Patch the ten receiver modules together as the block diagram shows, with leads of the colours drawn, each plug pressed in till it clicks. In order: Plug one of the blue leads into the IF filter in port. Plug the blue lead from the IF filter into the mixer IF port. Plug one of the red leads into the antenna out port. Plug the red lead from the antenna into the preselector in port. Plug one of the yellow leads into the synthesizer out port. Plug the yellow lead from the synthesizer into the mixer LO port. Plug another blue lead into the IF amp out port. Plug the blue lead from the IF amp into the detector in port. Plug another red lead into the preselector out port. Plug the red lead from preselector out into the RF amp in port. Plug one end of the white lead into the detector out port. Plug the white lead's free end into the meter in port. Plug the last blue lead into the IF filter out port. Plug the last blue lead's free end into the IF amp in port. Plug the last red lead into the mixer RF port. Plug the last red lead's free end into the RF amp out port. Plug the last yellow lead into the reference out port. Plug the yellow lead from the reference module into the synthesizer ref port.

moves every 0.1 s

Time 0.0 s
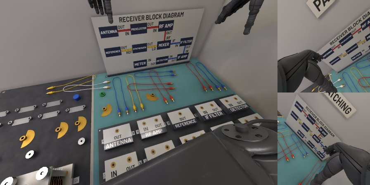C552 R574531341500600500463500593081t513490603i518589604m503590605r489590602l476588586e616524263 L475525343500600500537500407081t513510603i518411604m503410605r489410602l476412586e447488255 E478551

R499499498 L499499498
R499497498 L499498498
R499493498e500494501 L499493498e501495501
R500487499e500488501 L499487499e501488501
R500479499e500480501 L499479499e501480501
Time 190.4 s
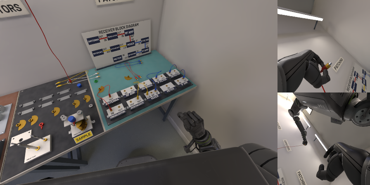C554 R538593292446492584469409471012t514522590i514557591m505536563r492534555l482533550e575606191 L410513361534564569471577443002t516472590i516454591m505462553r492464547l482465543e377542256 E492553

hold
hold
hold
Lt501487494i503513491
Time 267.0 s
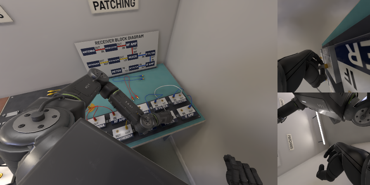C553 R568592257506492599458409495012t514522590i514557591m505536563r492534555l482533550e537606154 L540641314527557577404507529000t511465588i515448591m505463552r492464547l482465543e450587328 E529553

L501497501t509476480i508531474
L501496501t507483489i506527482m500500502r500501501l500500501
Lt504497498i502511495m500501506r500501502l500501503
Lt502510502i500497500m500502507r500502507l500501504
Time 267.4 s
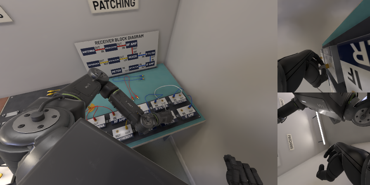C553 R568592257507492599458409495012t514522590i514557591m505536563r492534555l482533550e537606154 L540640314527558577404507529000t513467589i515449591m505463555r492464548l482466544e450587328 E529553

Lt501511502i499493500m500501507
Lt501511502i499492500m500500503
Lt500505500i499496500m500500503l500500501
Lm500499503r500500502l500500501
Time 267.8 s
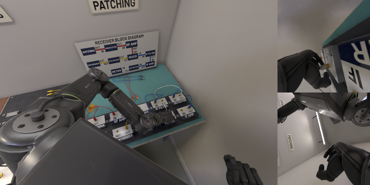C553 R568592257506492599458409495012t514522590i514557591m505536563r492534555l482533550e537606154 L540640314528557577404507529013t514479591i514442591m505464560r492466554l482466547e450587328 E529553

Li500501500l500500501
L500500500t500499500m499499503l500500501
L500499499m499499503l501501502
L499496496
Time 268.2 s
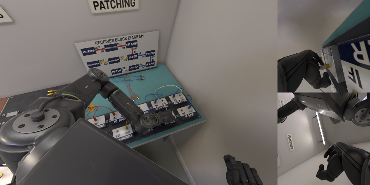C553 R568592257506492599458409495012t514522590i514557591m505536563r492534555l482533550e537606154 L540640314528557577404507529013t514478590i514443591m505464563r492466556l482467549e450587328 E529553

L498492494m500499502
L495484491498500501500e499491504
L493476490495500502500m500500499e498485507
L492467495488499505500e494472511
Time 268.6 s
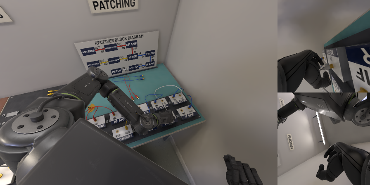C554 R568592257506492599458409495012t514522590i514557591m505536563r492534555l482533550e537606154 L539637311527558577404507528013t514478590i514443591m505463564r492466556l482467550e449585328 E529553

L491460503481498508500e488459514
L490455515473497511500m500500499e481441516
L489453525468495511500
L487454532468491504500
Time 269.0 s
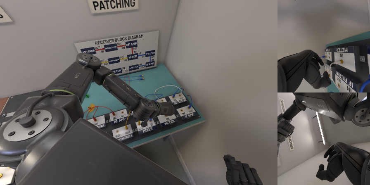C554 R568592257506492599458409495012t514522590i514557591m505536563r492534555l482533550e537606154 L536625313519576562403504525012t514478590i514443591m505463563r492466556l482467550e444568333 E529553

L484458538472486495500
L480467543478479487500
L476475548481473483500
L473482551483469481500
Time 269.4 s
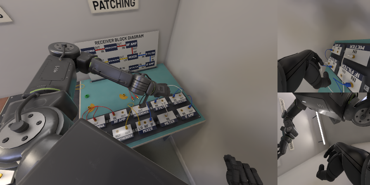C554 R568592257506492599458409495012t514522590i514557591m505536563r492534555l482533550e537606154 L530612327516592537401517501012t514478590i514443591m505463562r492466556l482467550e429559331 E529553

L472486553484467481500
L473492553486465482500
L474498553488464483500e477508486
L476505553491463486500
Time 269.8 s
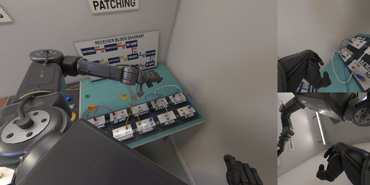C554 R568592257506492599458409495012t514522590i514557591m505536563r492534555l482533550e538606154 L521608344523593528415533460013t514478590i514443591m505463562r492466556l482467550e417562324 E529553

L479511553493461489500
L481517552495460492500
L483520552496458494500
L484522552497458494500
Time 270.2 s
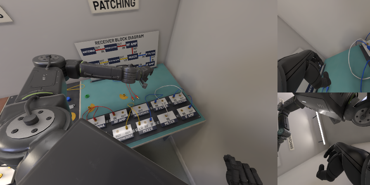C554 R568592257506492599458409495012t514522590i514557591m505536563r492534555l482533550e538606154 L514613362521593531445537425013t514478590i514443591m505463562r492466556l482467550e418567324 E529553

L485524551497457494500e530519511
L486526549493457496500
L487528547488456499500
L489532543482455502500
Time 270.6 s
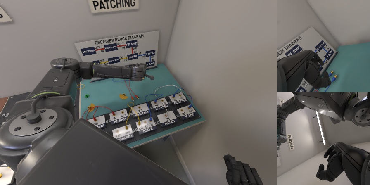C554 R568592257507492599458409495012t514522590i514557591m505536563r492534555l482533550e537606154 L509621379511595531489532406013t514478590i514443591m505463562r492466556l482467550e428572328 E529553

L491537538479456504500e561506515
L493539530482460504500e561499513
L494538524488467503500e556496510
L496534516494477502500e543498505
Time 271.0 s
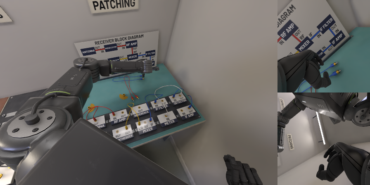C554 R568592257507492599458409495012t514522590i514557591m505536563r492534555l482533550e537606153 L505635390498599512533512406013t514478590i514443591m505463562r492466556l482467550e446574332 E529553

L497530510498485501500e533501502
L499523504e522501501
L499516501e514499501
L500509500e507501500
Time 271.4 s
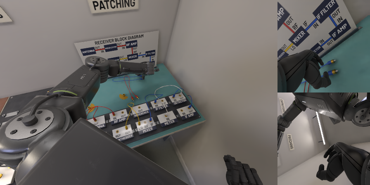C554 R568592257507492599458409495012t514522590i514557591m505536563r492534555l482533550e537606153 L504643393496599509545510411013t514478590i514443591m505463562r492466556l482467550e455574332 E529553

Le504500500
hold
hold
hold
L500503498t500501500
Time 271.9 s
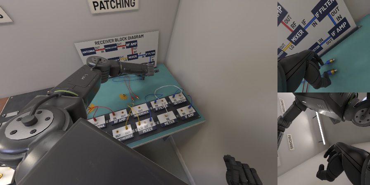C554 R568592257506492599458409495012t514522590i514557591m505536563r492534555l482533550e537606154 L504645393496599509545510411013t514478590i514443591m505463562r492466556l482467550e456574332 E529553

L501508498
L501512498
L501513499
L500511499
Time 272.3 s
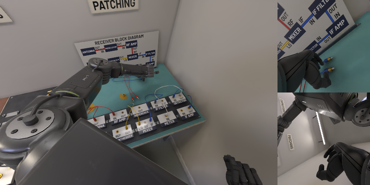C554 R568592257506492599458409495012t514522590i514557591m505536563r492534555l482533550e537606154 L504648393496599509544510411013t514479590i514443591m505463562r492466556l482467550e457576332 E529553

L500509500
L499507499
L499505500
hold
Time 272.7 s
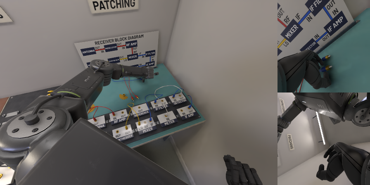C554 R568592257506492599458409495012t514522590i514557591m505536563r492534555l482533550e537606154 L504651393496599509544510411013t514479590i514443591m505463562r492466556l482467550e458578331 E529553

hold
hold
Lt501495500i501505500
hold
Lt500496500i500505500
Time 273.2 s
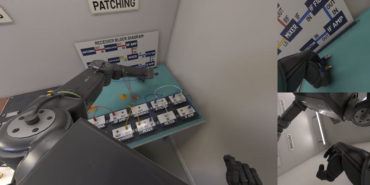C554 R568592257506492599458409495012t514522590i514557591m505536563r492534555l482533550e537606154 L504651393496599509544510411008t515475590i515446591m505463562r492466556l482467550e458578331 E529553

Lt500498500i500505500
Li500505500
Lt500498500i501505500
Lt500502500i500501500
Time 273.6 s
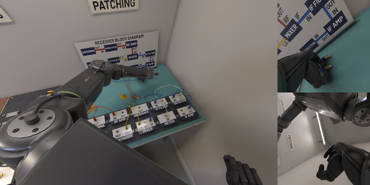C554 R568592257506492599458409495012t514522590i514557591m505536563r492534555l482533550e537606154 L504651393496599509544510411004t515473590i515451592m505463562r492466556l482467550e458578331 E529553

Lt501491495i502509494m500500499r500500498l500500499
Lt502481489i504517487m500500497l500500498
Lt503475484i505521482r500500497
Lt503478486m500500497l501500498
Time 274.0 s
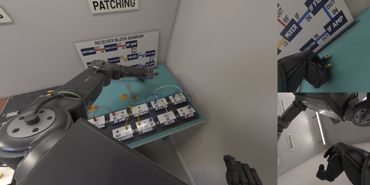C554 R568592257506492599458409495012t514522590i514557591m505536563r492534555l482533550e537606154 L504651393496599509544510411000t515470588i516453590m505463560r492466554l482467548e458578331 E529553

Lt504477486i506522483m500500497r500500498l501499498
Lt504478486r500500498
Li506523482m500500497r500500498l500500498
hold
Lt504478485i506523481m500500498r500500498l500500498
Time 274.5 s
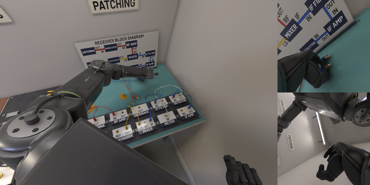C554 R568592257506492599458409495012t514522590i514557591m505536563r492534555l482533550e537606154 L504651393496599509544510411000t515470589i515453591m505463555r492466551l482467545e458578331 E529553

L500499499t503479487i505522483m500500498r500500498
L501496498t503482489i505519485r500500498
L503492498t503484491i504518487m500499498r500499498l500499499
L507485496500504501500t503485492i504517489
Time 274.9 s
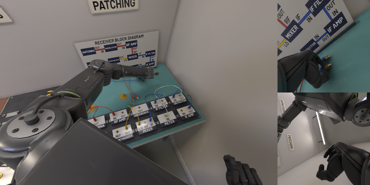C554 R568592257506492599458409495012t514522590i514557591m505536563r492534555l482533550e537606154 L505651393496599509544510411000t515470589i515453591m505463553r492466548l482466544e458578331 E529553

L512479494500509501500t502486492i503516489
L518472492501517501500t502487493i504515490r499499499l500499499
L524468490501525500500i503515490
L528467488502533500500t502488494i503514491r500499499e482477506
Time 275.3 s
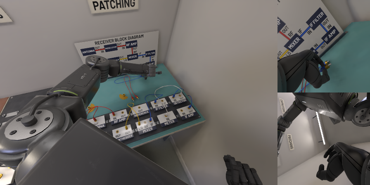C554 R568592257506492599458409495012t514522590i514557591m505536563r492534555l482533550e537606154 L511641391497599511525511404001t515471589i515453592m505462552r491465547l482465543e455574333 E529553

L530467486502539500500
L530468483503542500500t501488494
L529468480505544500500
L527469474509544499500
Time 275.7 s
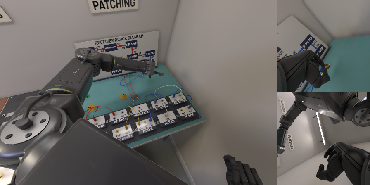C554 R568592257506492599458409495012t514522590i514557591m505536563r492534555l482533550e537606153 L521631386502599516479516404001t515471589i515453592m505462552r492464547l482465543e448566334 E529553

L525469469514544498500i503513491
L522471463517543498500e470490496
L521471459518542499500e474490496
L521473456515540502500e483484498
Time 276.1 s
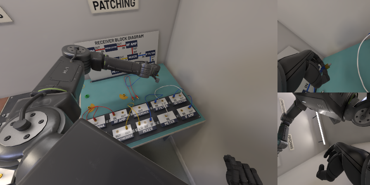C554 R568592257506492599458409495012t514522590i514557591m505536563r492534555l482533550e537606154 L530621375514594530437532429001t515471589i515453591m505462552r492464547l482465543e439563333 E529553

L522475455512537507500e495477501
L522480453511532513500e508472504
L522486451512527519500e519473506
L520493447515521524500e533476506
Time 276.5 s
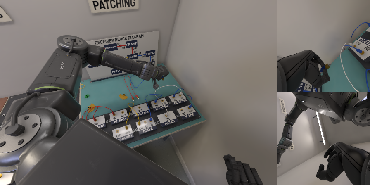C554 R568592257507492599458409495012t514522590i514557591m505536563r492534555l482533550e537606154 L537615360512592538412528461001t515471589i515453591m505462552r492464547l482465543e439555334 E529553

L519499446518516527500e546480506
L515508449522512529500e554485505
L511516456524509528500e560493502
L505526468527506523500e558506499
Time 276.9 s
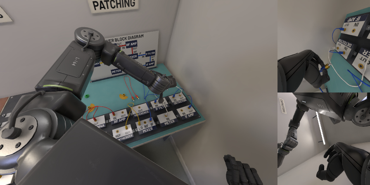C554 R568592257507492599458409495012t514522590i514557591m505536563r492534555l482533550e537606154 L541617345491580559403505478001t515471589i515453591m505462552r492464547l482465543e455550336 E529553

L500533478528504516500t501489495e549520496
L495535491525503509500e536527495
L492534499519502505500e521527496
L492526504512501502500
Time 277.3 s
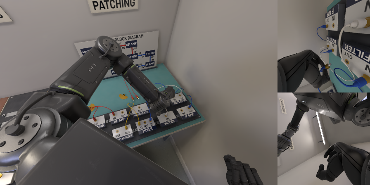C554 R568592257506492599458409495012t514522590i514557591m505536563r492534555l482533550e537606154 L539628342485560578402499482001t515471590i515453591m505462552r492464547l482465543e468557334 E529553

L493519504
hold
L497505501
Lt501487493i503514491
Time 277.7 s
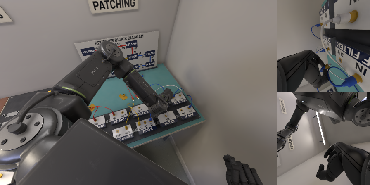C554 R568592257506492599458409495012t514522590i514557591m505536563r492534555l482533550e537606154 L538632343485557581402500482001t515471590i515453591m505462552r492464547l482465543e469561334 E529553

hold
hold
hold
hold
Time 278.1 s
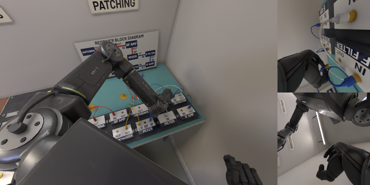C554 R568592257506492599458409495012t514522590i514557591m505536563r492534555l482533550e537606154 L538632343485557580402500482001t515471589i516453591m505462552r492464547l482465543e469561334 E529553

L500507501
L500514503
L500517502
L500514500
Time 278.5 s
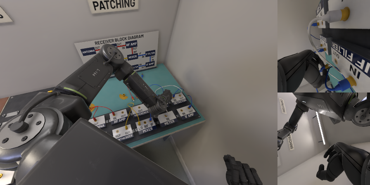C554 R568592257506492599458409495012t514522590i514557591m505536563r492534555l482533550e537606154 L538636344485557580402500482001t515471589i516453591m505462552r492464547l482465543e469563334 E529553

L500510498e498514498
L500507497e495516498
L499505498e495512499
L498504498
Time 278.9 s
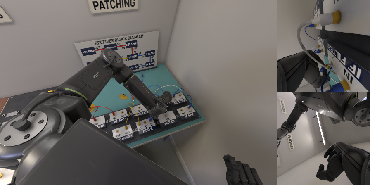C554 R568592257506492599458409495012t514522590i514557591m505536563r492534555l482533550e537606154 L538639344485558580402500482001t515471589i516453591m505462552r492464547l482465543e469567333 E529553

L498503499
L498502498e495508499
L498501496e492510499
L498500494e493512498
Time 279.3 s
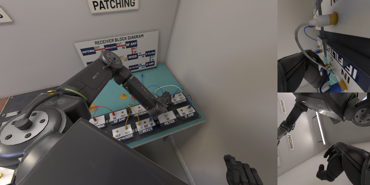C554 R568592257506492599458409495012t514522590i514557591m505536563r492534555l482533550e537606154 L538639343485558580402500482001t514471589i516453591m505462552r492464547l482465543e467569333 E529553

L498499493
L498499492
L499500491
L499500491
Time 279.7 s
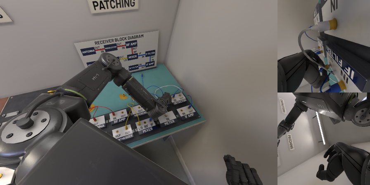C554 R568592257506492599458409495012t514522590i514557591m505536563r492534555l482533550e537606154 L538639341485558580402500481001t514471589i515453592m505462552r492464547l482465543e466571332 E529553

L499500491
L499501492
L499501493
hold
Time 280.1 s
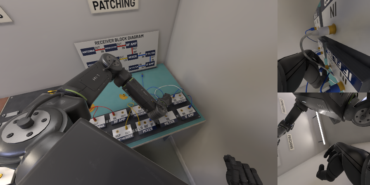C554 R568592257506492599458409495012t514522590i514557591m505536563r492534555l482533550e537606154 L538639340485557581402500482001t513471590i515452592m505462552r492464547l482465543e467572332 E529553

hold
hold
hold
L498503497500500498500t504483490i504518488m500500501
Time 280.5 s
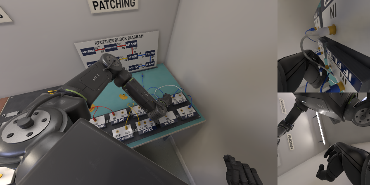C554 R568592257506492599458409495012t514522590i514557591m505536563r492534555l482533550e537606154 L538639339485557581402500482001t513471590i515452592m505462552r492464547l482465543e467572332 E529553

L497504497501500496500t505475482i506525479r500500501l500500501e493511498
L496506497501500494500t507471476i508528472e489515497
L496507497501500495500e488518496
L496508497i508529471r500499499e490516496
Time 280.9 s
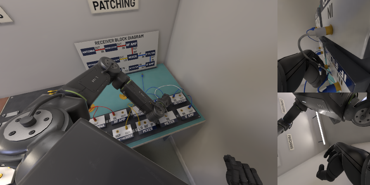C554 R568592257506492599458409495012t514522590i514557591m505536563r492534555l482533550e537606154 L537640340488557581402506481000t512467589i515450592m505462553r492464548l482465543e464576332 E529553

L497508497500501498500t508473476l500500499e492514496
L497509497e493513496
Le493513496
L497508498
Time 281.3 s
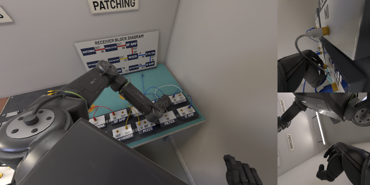C553 R568592257506492599458409495012t514522590i514557591m505536563r492534555l482533550e537606154 L537641340489557581402508482000t509465588i515448591m505462553r492463547l481465542e461579331 E529553

Lt510476479m500500499e494512496
L497507498
hold
L497506498500500501500
